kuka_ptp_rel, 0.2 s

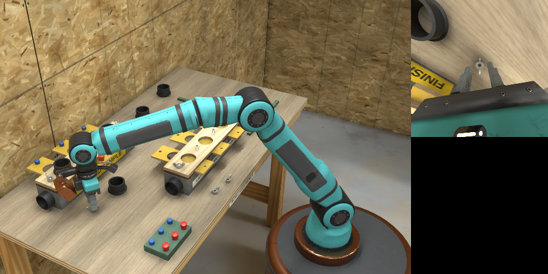R joints -38 31 70 0 78 -13, 766 548 36, 0 0 -100, -77 64 0, 36. Base. Camera -120 1549 1157, 35 -75 -56, -91 -42 -1

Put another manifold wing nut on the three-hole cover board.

PTP_REL {A1 -0.02, A2 0.17, A3 0.79, A4 0.00, A5 -0.96, A6 0.01}
